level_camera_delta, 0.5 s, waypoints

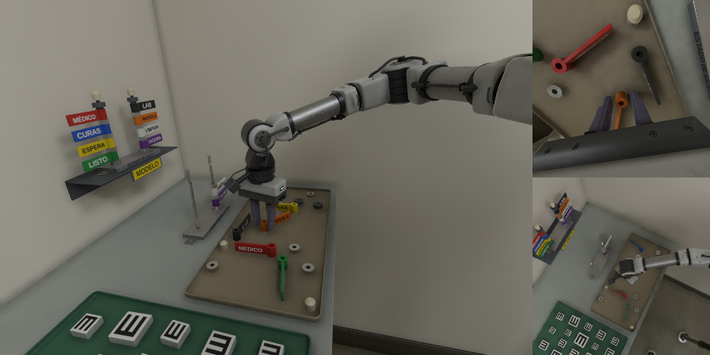R -24 355 563, 0 100 0, -84 0 54, 32. Camera 381, -2 38 92, 100 5 0

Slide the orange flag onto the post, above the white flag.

R500500500500500500468
